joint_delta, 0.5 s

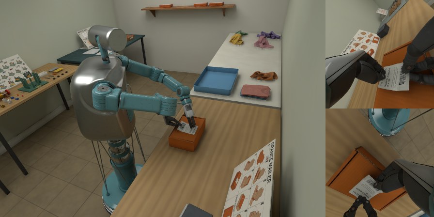R joints 85 9 -116 109 43 -84 -35, 429 -59 854, 83 -38 -42, -29 35 -89, 0, tips 15 39 124, 20 49 125, 4 49 122. L joints 68 11 -81 75 78 -40 -33, 501 -97 866, 15 -16 -97, -8 98 -18, 0, tips 14 -41 124, 21 -51 125, 4 -49 125. Torso joints 317. Base. Camera 310 -1103 1686, 2 83 -55, 99 -9 -9

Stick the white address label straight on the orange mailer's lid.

R499500498497501503498500t501513495i500497498m500502501 L478487499462510516460500t503480491i499514494m500506497 B500500500
